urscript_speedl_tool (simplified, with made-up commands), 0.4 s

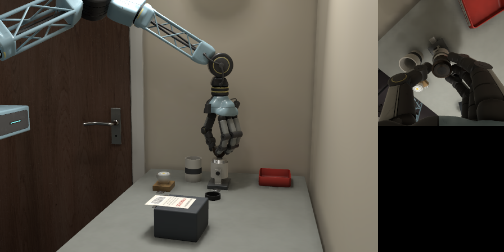R 105 294 1420, 0 100 1, 68 0 -74, 45, tips 0 -33 176, 30 23 178, 0 36 178, -30 22 178. Camera 1272, 0 15 99, 100 0 0

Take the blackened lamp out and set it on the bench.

speedl(in_tool([-0.001, -0.002, -0.006, 0.00, 0.00, 0.00]), a=5)
rq_move(209)
set_thumb([0.000, 0.067, -0.036])
set_index([0.000, -0.038, -0.013])
set_middle([0.000, -0.051, -0.016])
set_ring([0.000, -0.045, -0.015])
